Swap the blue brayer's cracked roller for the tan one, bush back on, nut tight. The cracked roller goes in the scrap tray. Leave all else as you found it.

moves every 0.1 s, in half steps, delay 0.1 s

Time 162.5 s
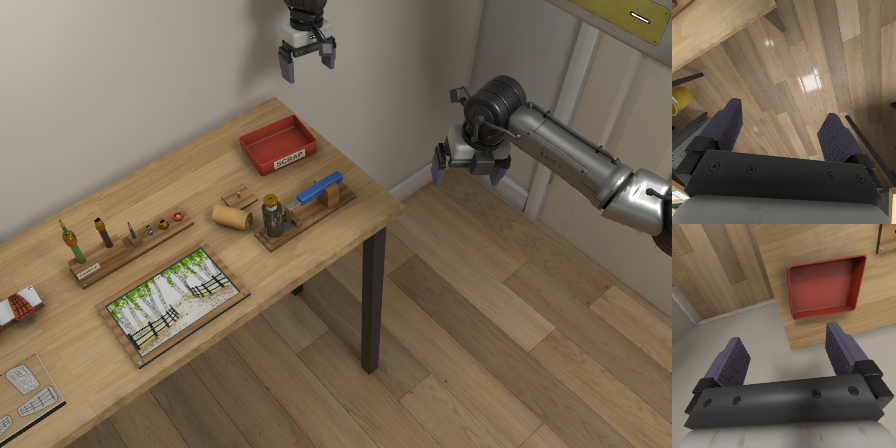C550 R480728549498599486419490442094e526684623 L554712456488599510599511511094e625677403

hold
B500501504
B500502515
B500503530
B500505544
B500507556
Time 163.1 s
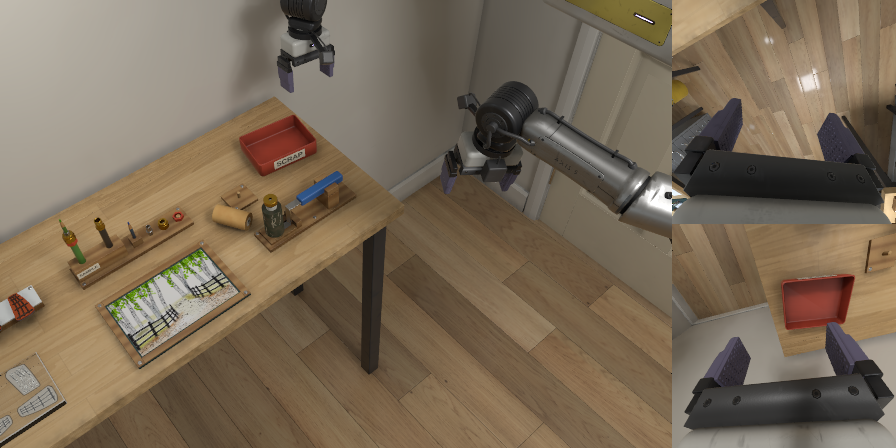C550 R479727539499599486423490437094e523684618 L559712450487599510598511517094e631677402

B501509564
B501509570
B501509571
B502508570
B503508566
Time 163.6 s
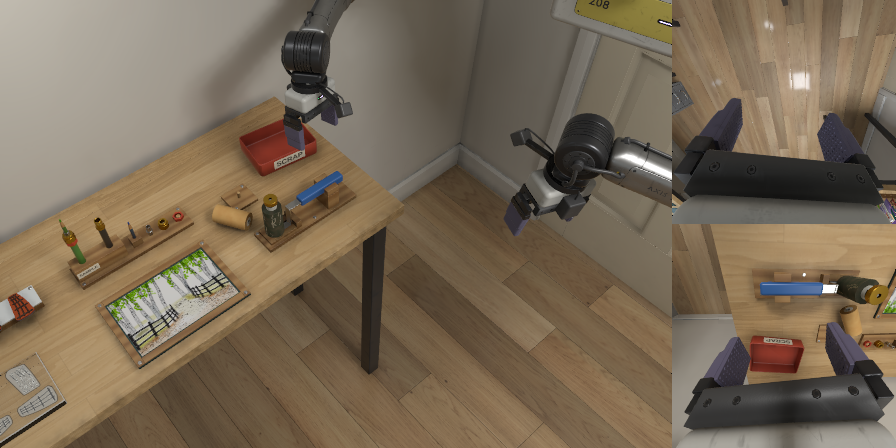C550 R486728496502599487441491420094e508684584 L585712430485599506590511541094e665677402

B503507558
B502506547
B501504534
B501502520
hold
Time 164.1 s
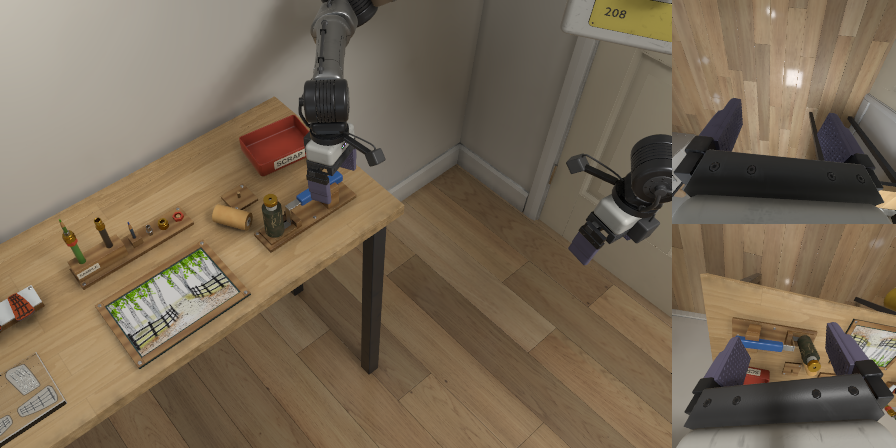C550 R496728465505599487457491410094e502684554 L606712419484599503581511557094e692677406

hold
hold
hold
hold
R500502500 L500502500
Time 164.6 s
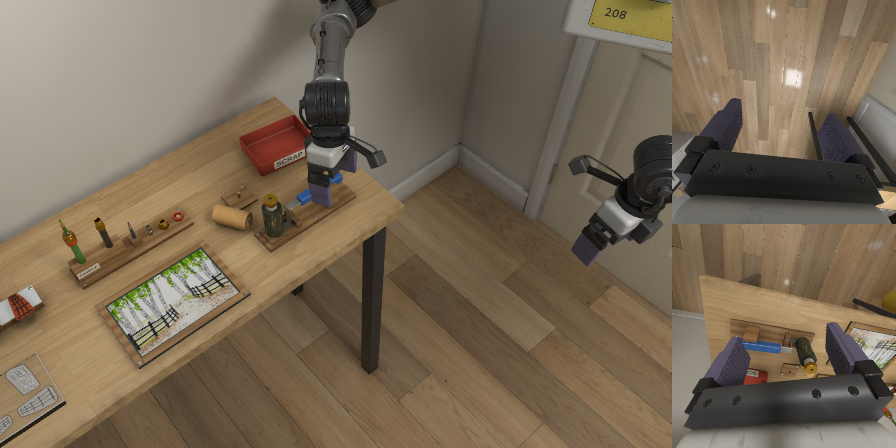C550 R496728465505599487457490410094e501684552 L606712418484599503581511557094e693677407

R500510500e500510500 L500510500e500510500
R500524500e500524500 L500524500e500524500
R500536500e500536500 L500536500e500536500
R500546500e502542500 L500546502e500544502
R500548500e502544500 L500548500e500544502
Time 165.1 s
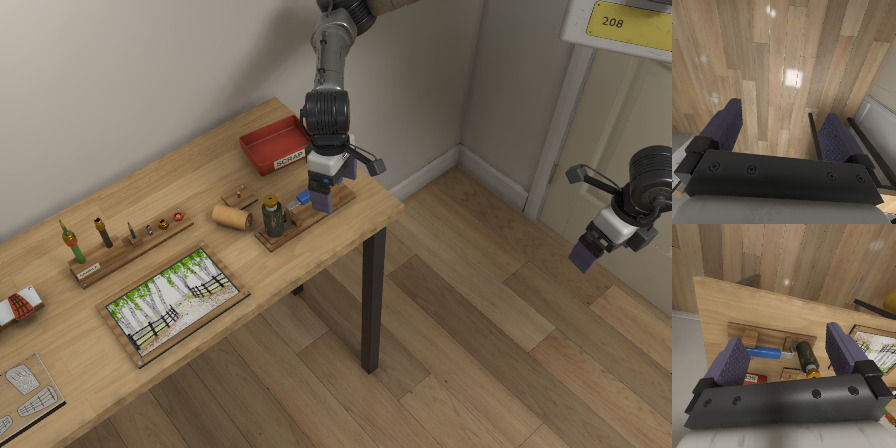C550 R496734465505599487457490410094e501688552 L606718418484599503581511557094e694682407

R500546502e502542500 L500546500e500542502
R500540500e500540500 L500540500e500538500
R500538500e500538500 L500538500e500538500
R500536500e498536500 L500536500e500538500
R500536500e500538500 L500538500e500538500
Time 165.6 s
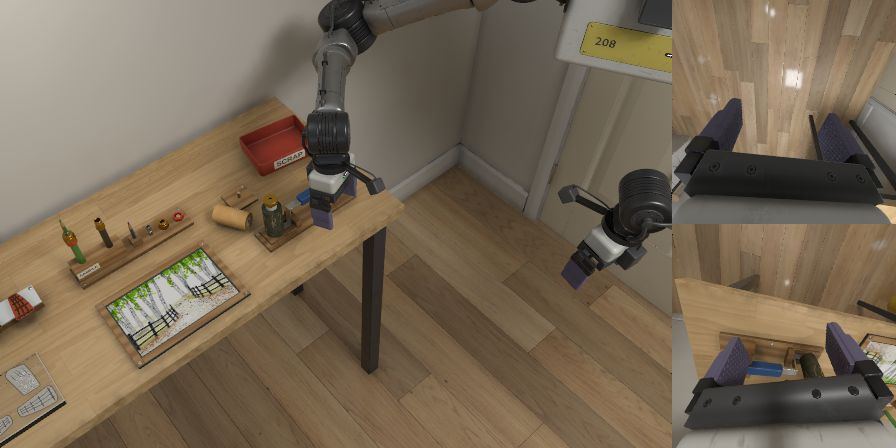C550 R496746465505599487457490410094e502700552 L606730418484599503581511557094e694693407

R500538500e500540500 L500538500e500538500
R500538500e500540500 L500538500e500538500
R500540500e500540500 L500538500e500540500
R500540500e500540500 L500538500e500540500
R500538500e498538500 L500538500e500540500
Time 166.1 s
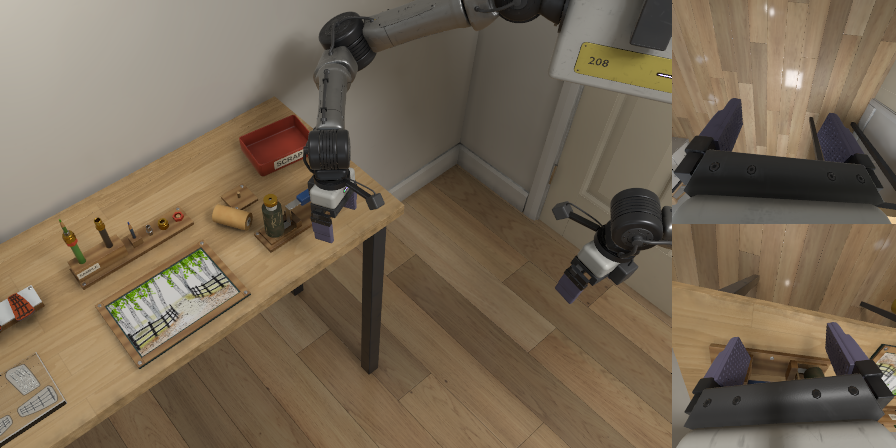C550 R496756465505599487457490410094e502710552 L606741418484599503581511557094e694704407

R500536500e498538500 L500536500e500538498
R500530500e498536500 L500530500e500536498
R500518500e498524500 L500520500e500524498
hold
hold
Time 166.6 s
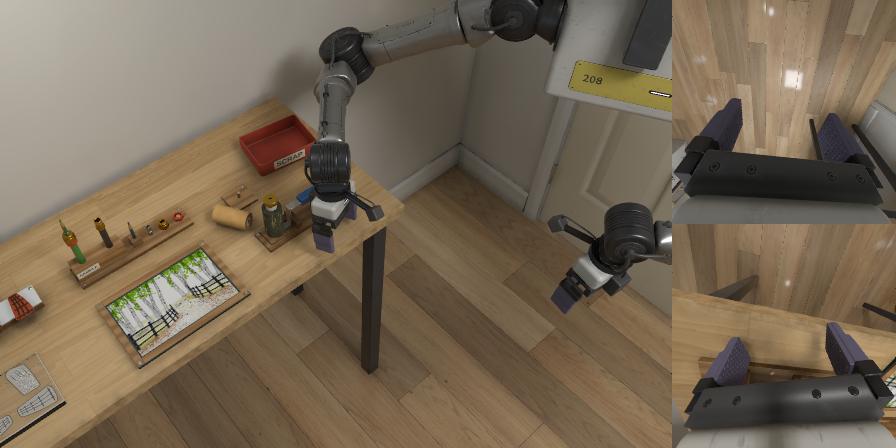C550 R496764465505599487457490410094e501720552 L606748419484599503581511558094e694713407

L500500500
hold
hold
R494482501502500500460
R488462500502500502460
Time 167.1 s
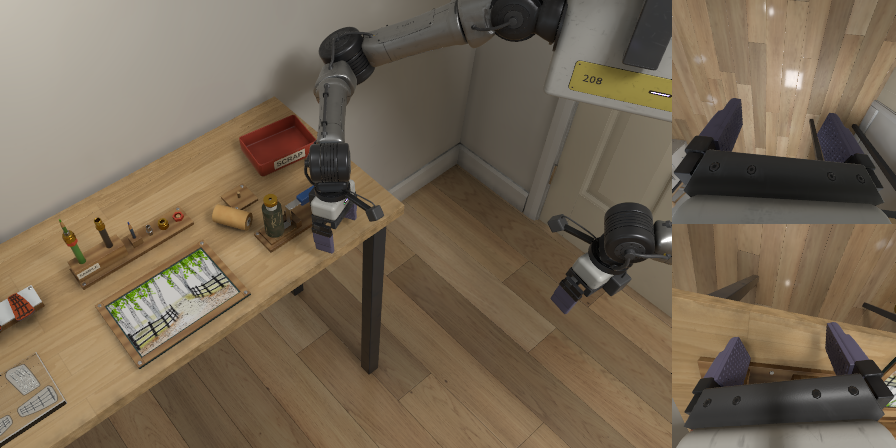C550 R496762465505599488457491410094e501719552 L606748419484599503581511557094e694713407

R476440501504500501460
R468428505506500501500
R456422506508500503500
R444424506509500505460
R430436508508500503500
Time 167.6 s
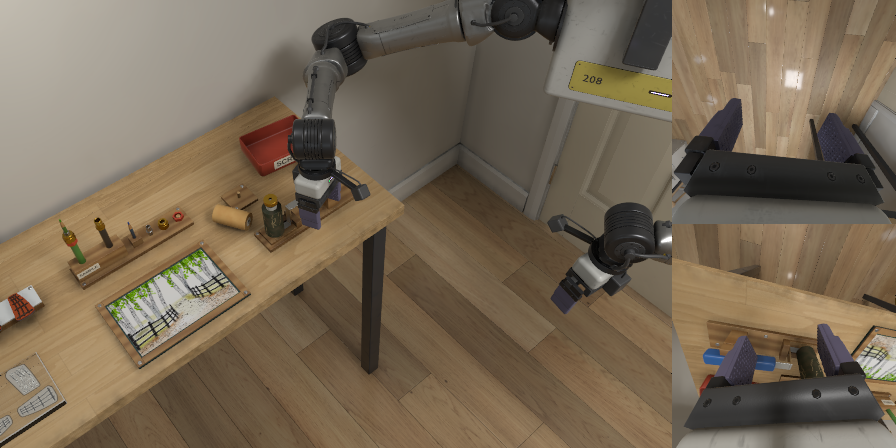C550 R486743466502600493457495410067e497710549 L606748419484599503581511557094e694713407

R423452509508500503500
R422474507508500503500
R426492507507500503500
R444504506
R462508503502500502500
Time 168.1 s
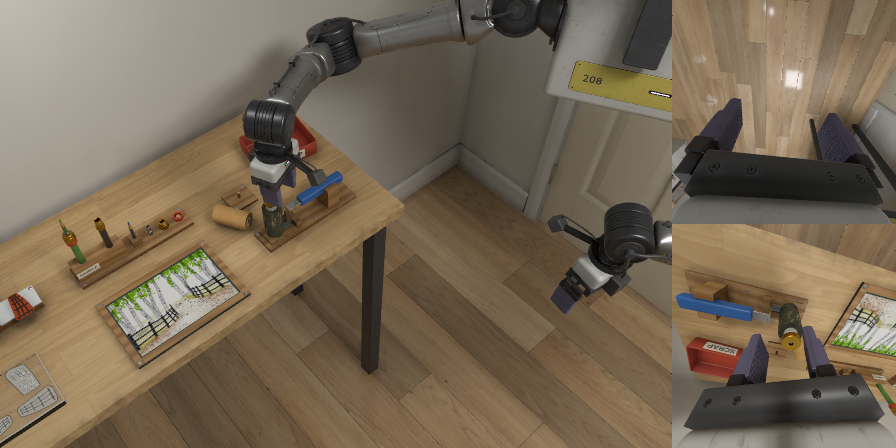C550 R466737468501600499457500410045e495707544 L606748418484599503581511557094e694713407

R482508503
hold
R500502500
hold
R500502500500500500492
R500516500
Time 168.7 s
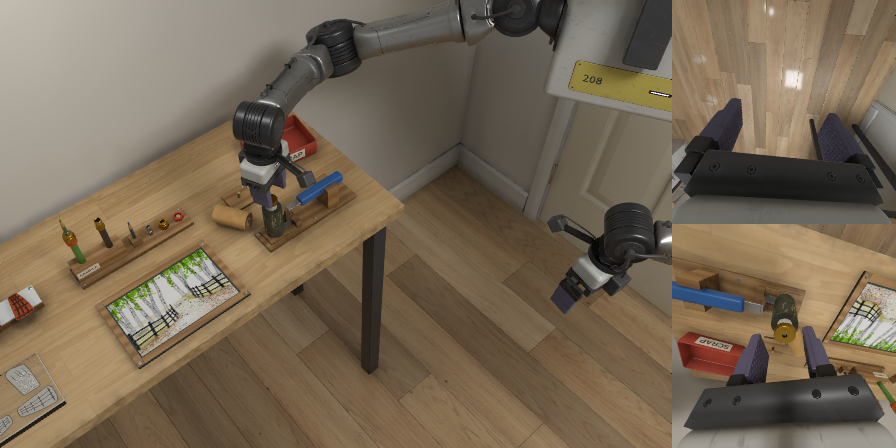C550 R464738469500600500457500410045e495707543 L606748419484599503581511557094e694713407

R500530498
R500532500
R498522500
R498510500
hold
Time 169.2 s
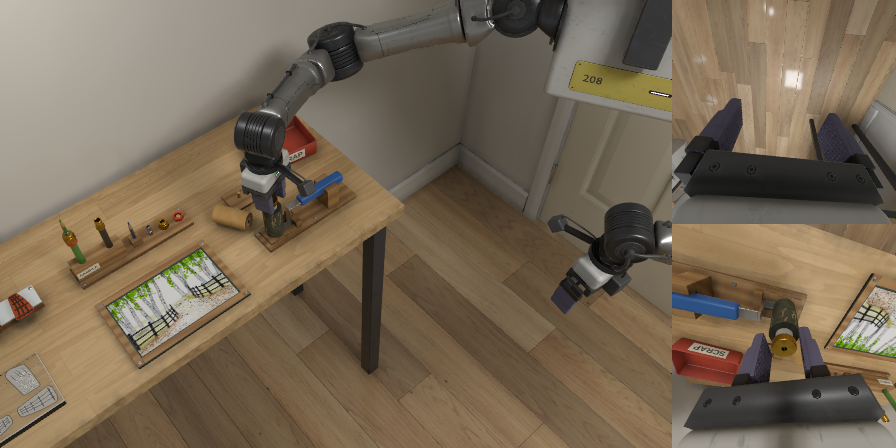C550 R464744469500600500457500409037e495709543 L606748419484599503581511557094e694713407

hold
R500500500
hold
hold
R500500500500500500464
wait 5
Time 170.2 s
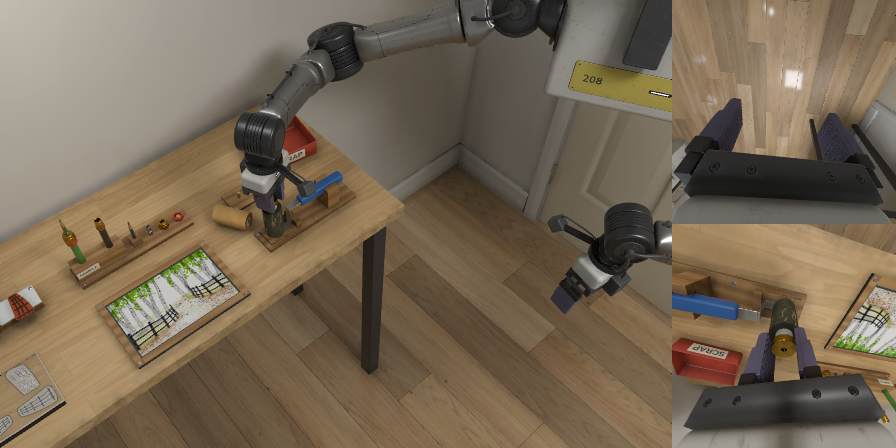C550 R464744469500600500457500410027e495709543 L606748419484599503581511557094e694713407

R500500500500498500500
R500500500500496500500
R500500500500488502500
R500500500500476502500
R500500500500448500500
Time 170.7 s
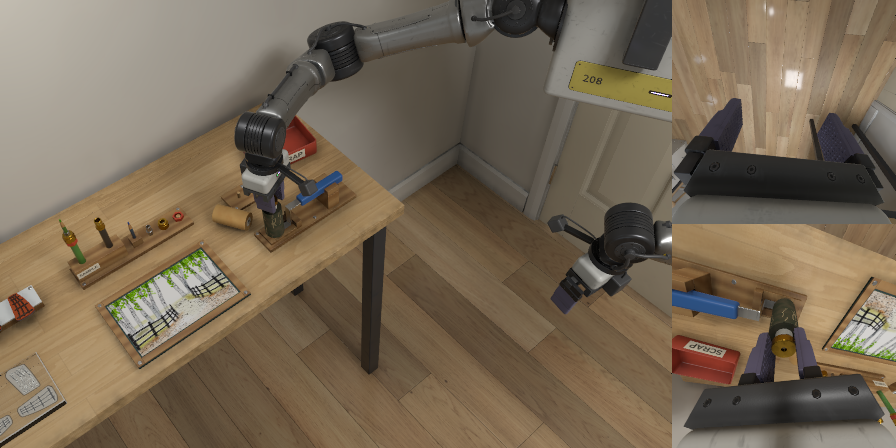C550 R464744469500600500463500407027e495709543 L606748418484599503581511557094e694713407

R500500500500412500500
R500500500500388500500
R500500500500380500500
R500500500500382500500
R500500500500382500500
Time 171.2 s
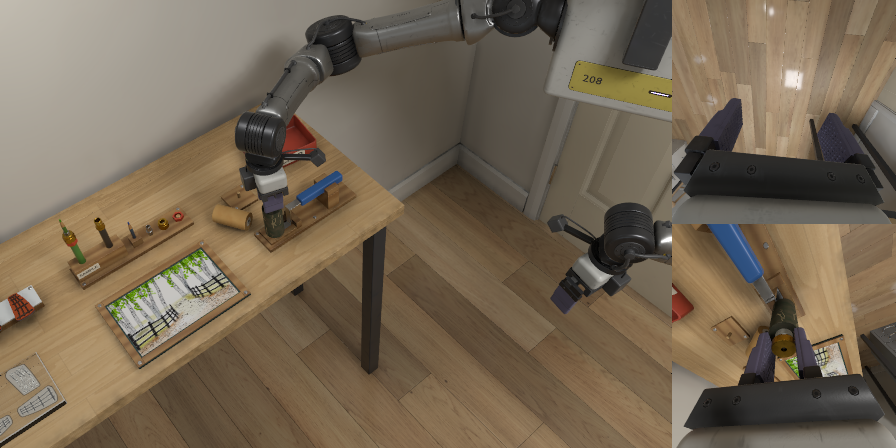C550 R464744469500600500550500413027e494706544 L606748419484599503581511557094e694713407

R500500500500382500500
R500500500500380500500
R500500500500380500500
R500500500500380500500
R500500500500382500500
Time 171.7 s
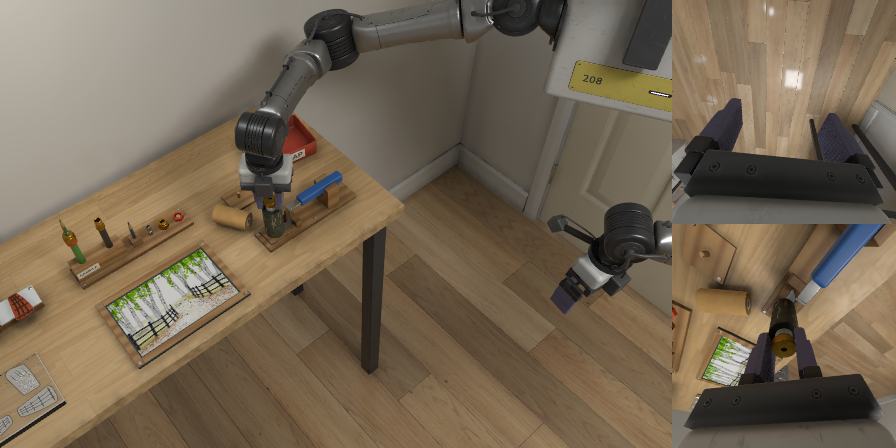C550 R464744469500600500600500506027e494703545 L606748419484599503581511557094e694713407

R500500500500382500500
R500500500500382500500
R500500500500380500500
R500500500500380500500
R500500500500382500500
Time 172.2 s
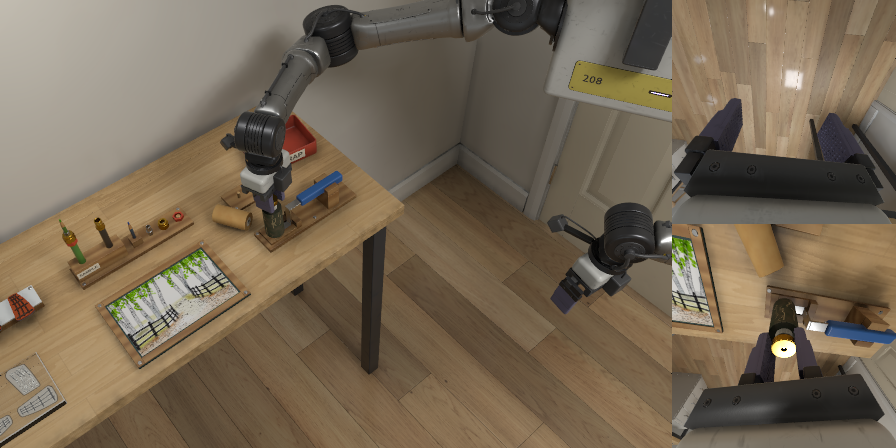C550 R464744469500600500528500596027e493701545 L606748419484599503581511557094e694713407

R500500500500382500500
R500500500500380500500
R500500500500380500500
R500500500500382500500
R500500500500408500500
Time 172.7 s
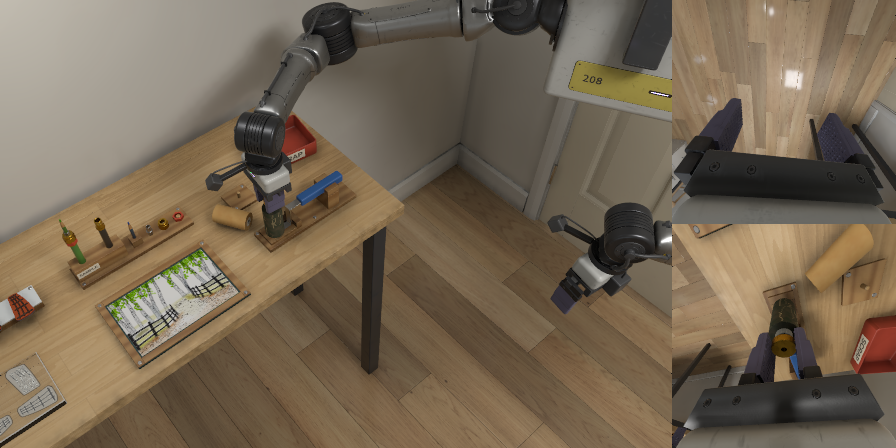C550 R464744469500600500434500575027e493699545 L606748419484599503581511557094e694713407

R500500500500454500500
hold
hold
R500500500500502500510
R500500500500504500508
R500500500500508500500
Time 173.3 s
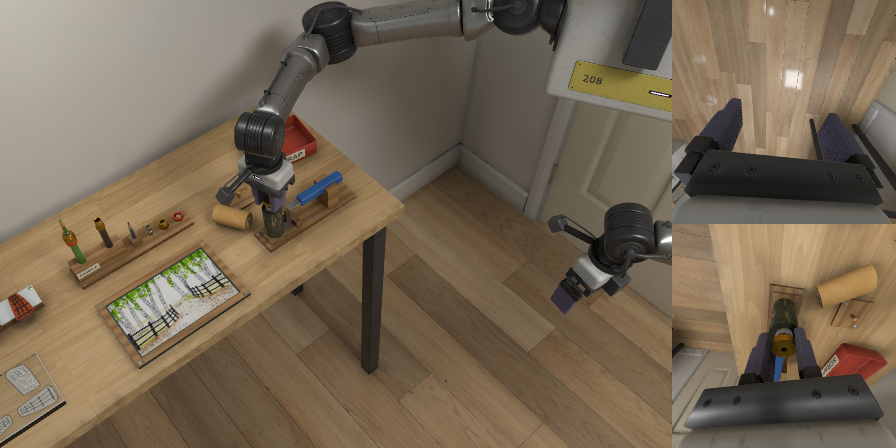C550 R464744469500600500414500551027e493699545 L606748419484599503581511557094e694713407

R500500500500520500500
R500500500500558500500
R500500500500598500500
R502500500500614500500
R502500500500618500500
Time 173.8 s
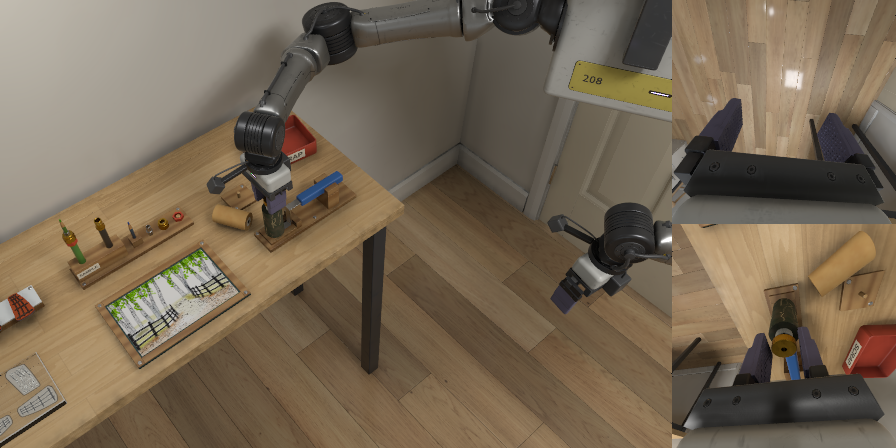C550 R464744469500600500443500582035e493700545 L606748419484599503581511557094e694713407

R500500500500618500500
R500500500500618500500
R500500500500618500500
R500500500500618500500
R500500500500618500500e500500500
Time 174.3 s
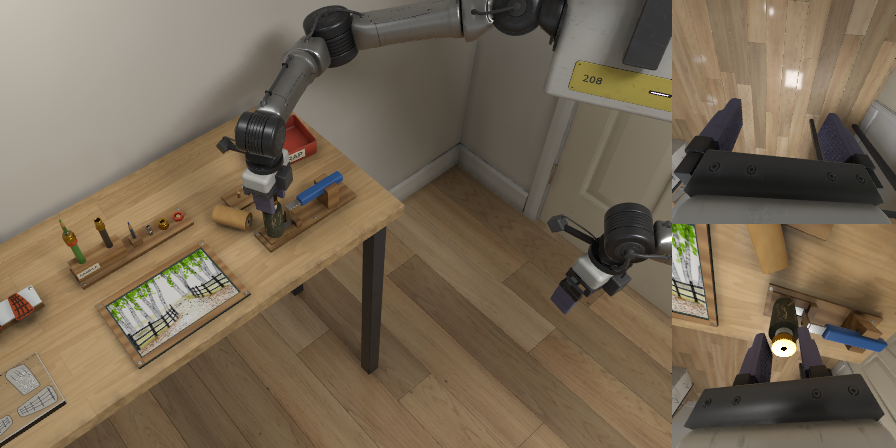C550 R464744469500600500548500588035e493701545 L606748419484599503581511557094e694713407

R500500500500618500500
R500500500500618500500
R500500500500618500500
R500500500500618500500
R500500500500618500500
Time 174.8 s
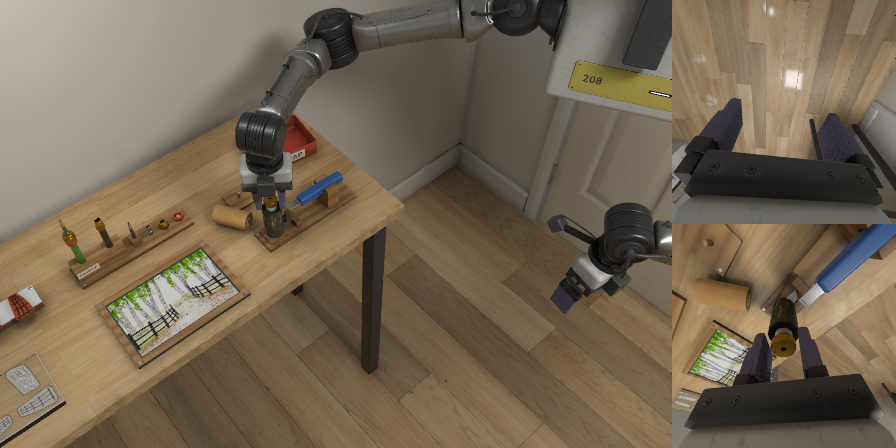C550 R464744469499600500600501495035e494703545 L606748419484599503581511557094e694713407

R500500500500616500500
R500500500500618500500
R500500500500618500500
R500502500498618500500
R500500500498618500500
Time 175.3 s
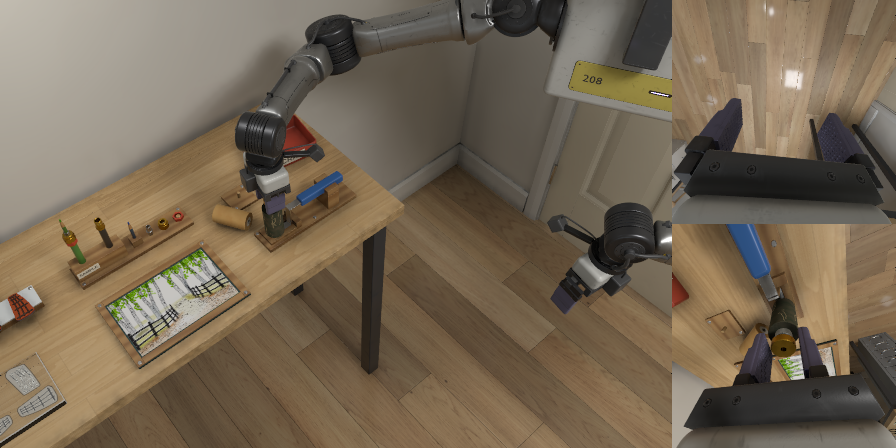C550 R464744469500600500541501409035e494706544 L606748419484599503581511557094e694713407

R500500500500618500500
R500500500500618500500
R500500500500616500500
R500500500500618500500e506514499
R500502500500618500500
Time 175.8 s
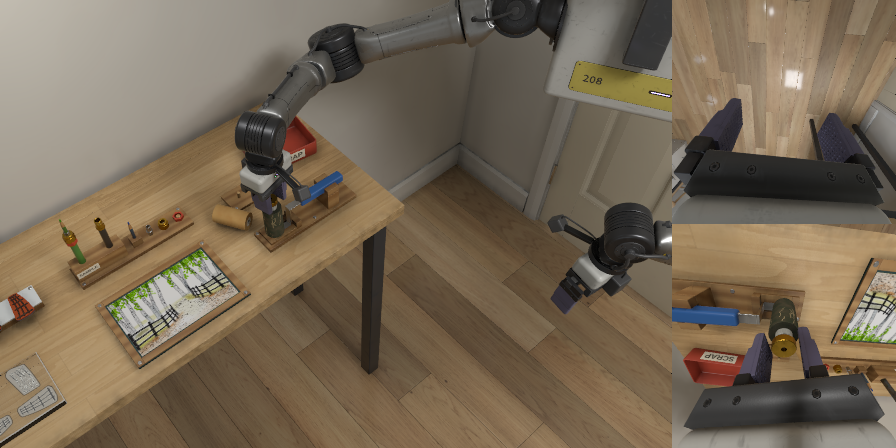C550 R464744469500600500436500423035e496711543 L606748418484599503581511557094e694713407

R500500500500618500500
R500500500500608500500
R500500500500568500500
R500500500
R500500500500504500500
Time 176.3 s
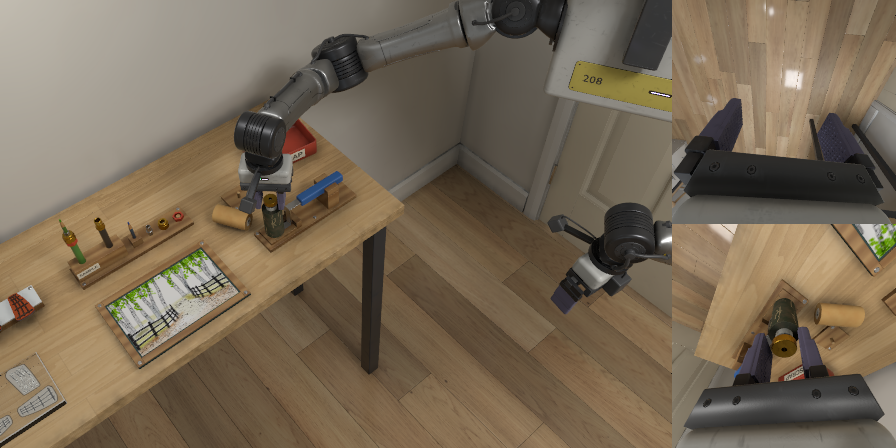C550 R464744469500600500400500508035e498715541 L606748418484599503581511557094e694713407

hold
hold
R500500500500498500465
R500500500500496500500
R500500500500492500500
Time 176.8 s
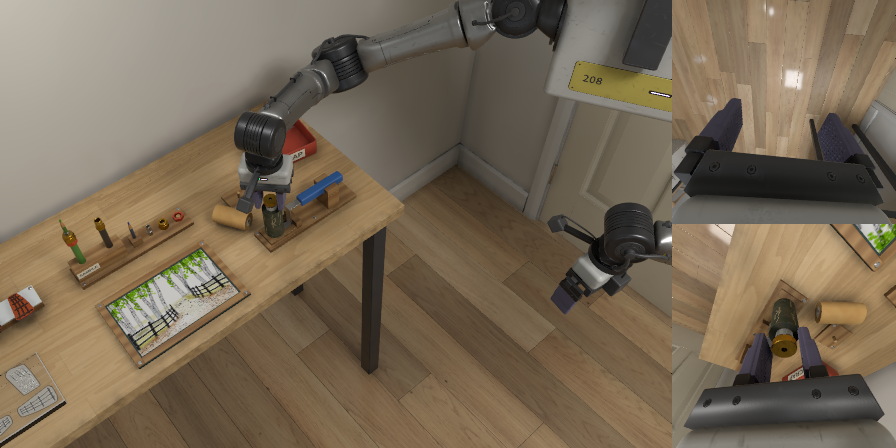C550 R464744469500600500400500509035e498715541 L606748419484599503581511557094e694713407

R500500500500480500500
R500498500500442500500
R500498500500402500500
R500498500500384500500
R500498500500382500500
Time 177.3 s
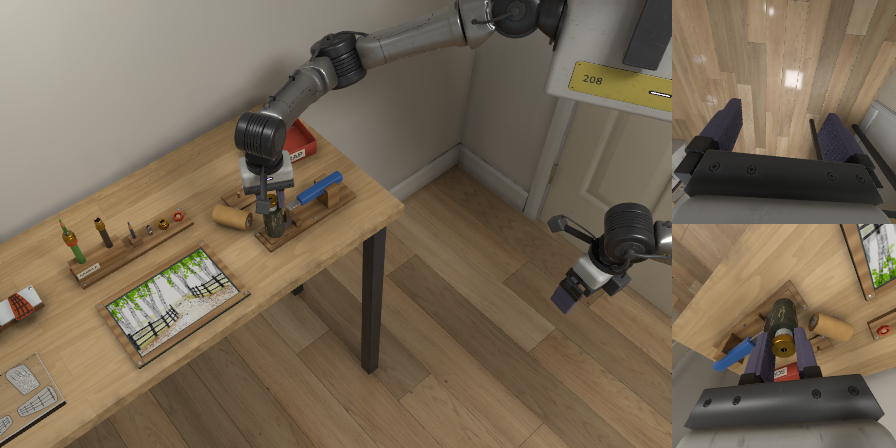C550 R464744469500600500406500467027e497713542 L606748419484599503581511557094e694713407

R500498500500382500500
R500498500500382500500
R500498500500380500500
R500498500500380500500
R500498500500380500500
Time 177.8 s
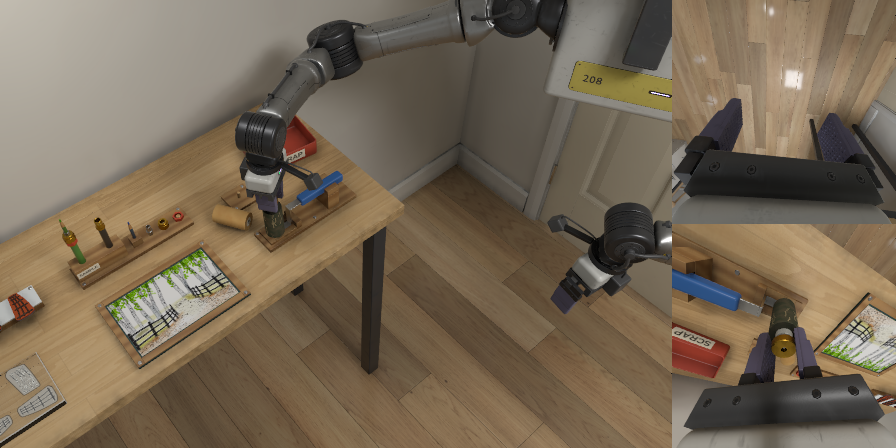C550 R464744469500600500488500401027e495708544 L606748419484599503581511557094e694713407

R500500500500382500500
R500498500500382500500
R500498498500380500500
R500498498500382500500
R500498500500382500500
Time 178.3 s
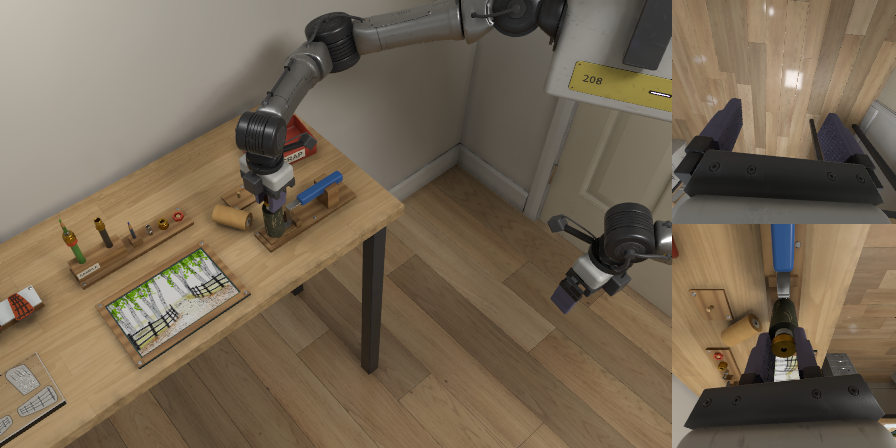C550 R464744469499600500584500446027e494704544 L606748419484599503581511557094e694713407

R500498500500382500500
R500498500500380500500
R500498500500380500500
R500498500502382500500
R500498500502382500500
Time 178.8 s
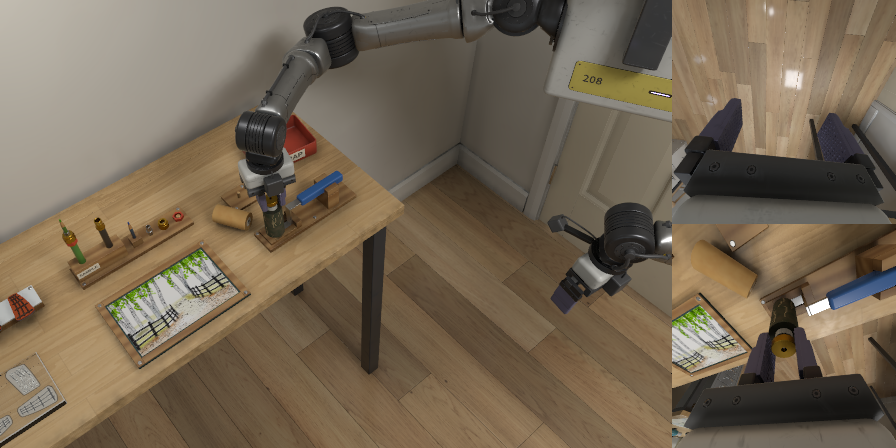C550 R464744469500600500585500552027e493702545 L606748419484599503581511557094e694713407

R498498500500380500500
R498498500500382500500
R500498500500382500500
R500498498500380500500
R500498500500380500500
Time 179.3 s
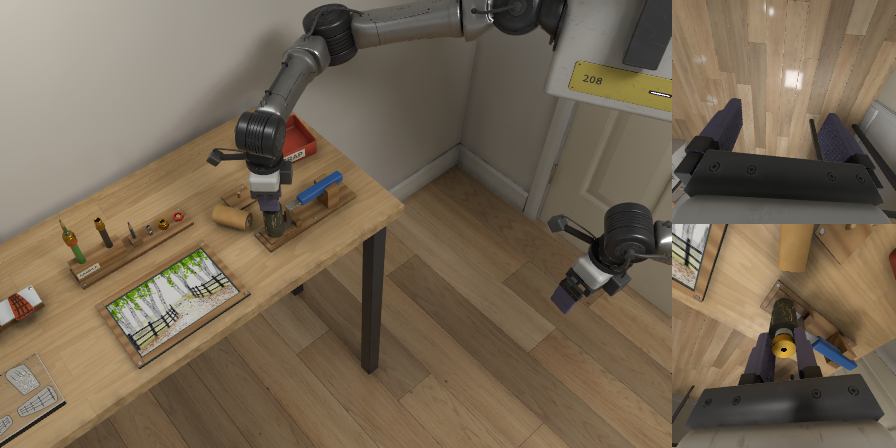C550 R464744469500600500491500600027e493700545 L606748419484599503581511557094e694713407

R500498500500380500500
R500498500500388500500
R500500500500432500500
R500500500500476500500
hold
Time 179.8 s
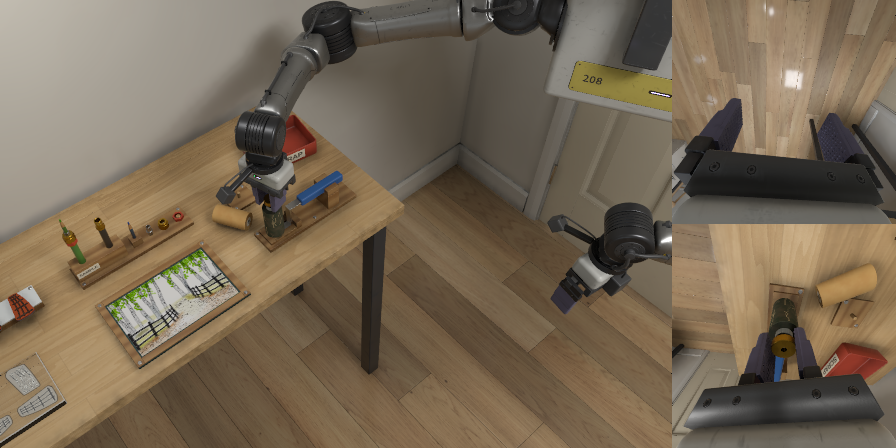C550 R464744469500600500413500549027e493699545 L606748419484599503581511557094e694713407

hold
R500498500500502500510
R498498500500504500508
R498498500500508500500
R500498498500520500500
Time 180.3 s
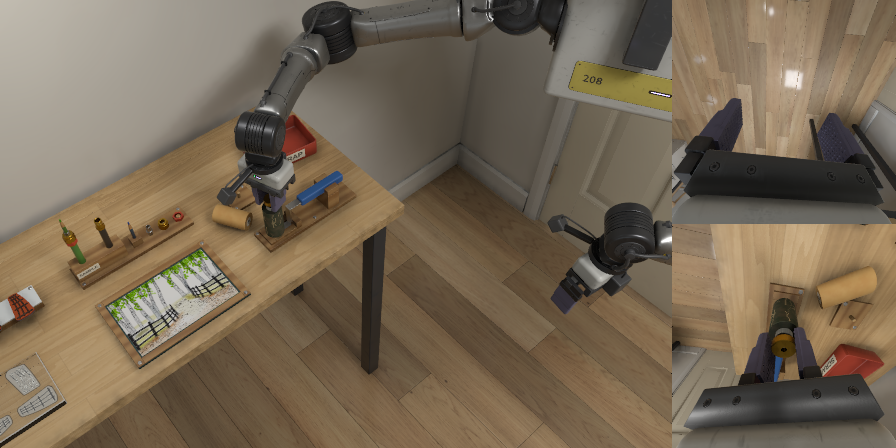C550 R464744469500600500413500549029e493699545 L606748419484599503581511557094e694713407

R500500500500554500500
R500502500500590500500
R500502500500608500500
R500500500500610500500
R500500500500610500500
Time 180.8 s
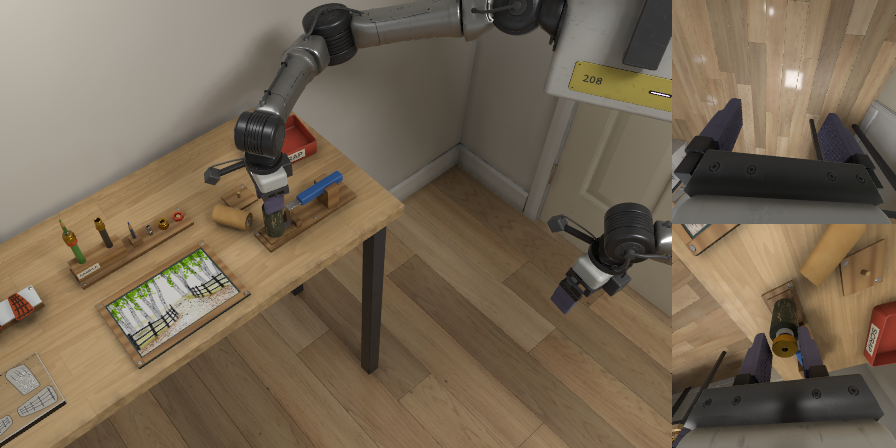C550 R464743469500600500465500594035e493700545 L606748419484599503581511557094e694713407

R500500500500612500500
R500500500500612500500e500498502
R500500500500610500500
R500498500500610500500
R500500500500610500500
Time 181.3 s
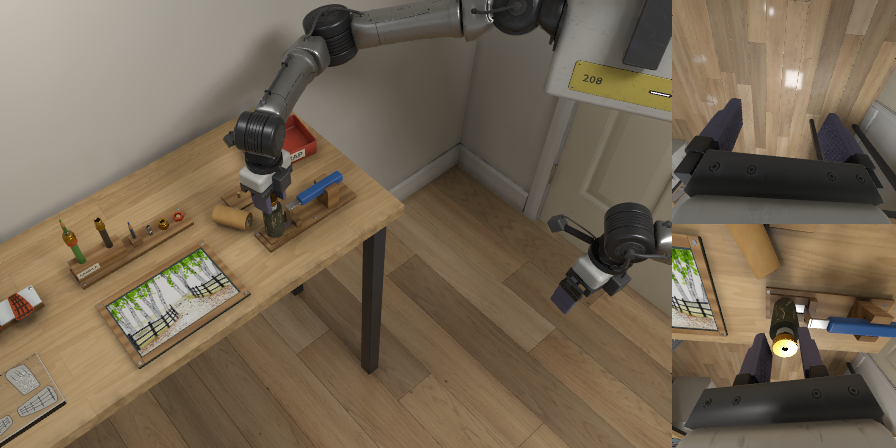C550 R464743469500600500563500577035e493700545 L606748419484599503581511557094e694713407

R500502500500610500500
R500500500500610500500
R500500500500612500500
R500500500500610500500
R502500500500610500500
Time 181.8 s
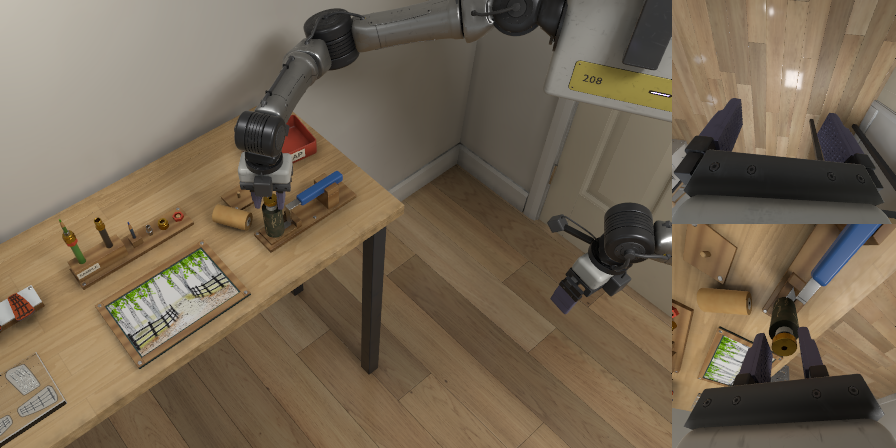C550 R464743469500600500599500484035e494703545 L606748419484599503581511557094e694713407

R500500500500612500500
R500500500500610500500
R500500500500610500500
R500500500500610500500
R500500500498610500500
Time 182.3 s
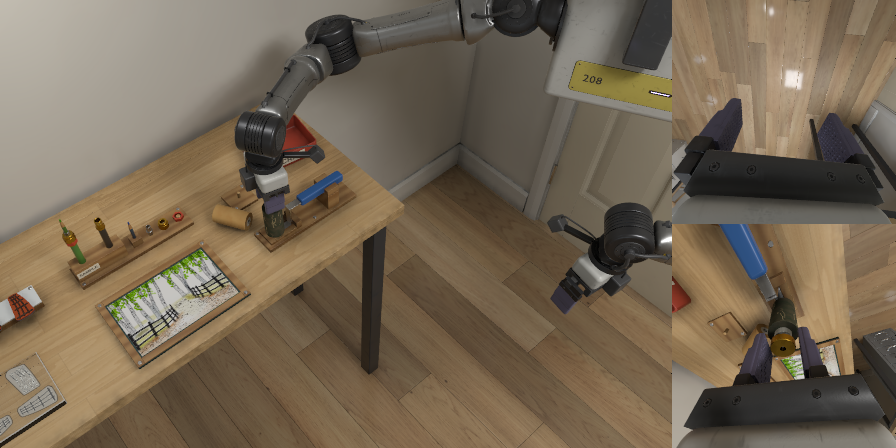C550 R464743469500600500537500407035e494706544 L606748419484599503581511557094e694713407

R500500500498610500500
R500500500500610500500
R500500500500610500500e504510497
R500500500500612500500
R500500500500612500500
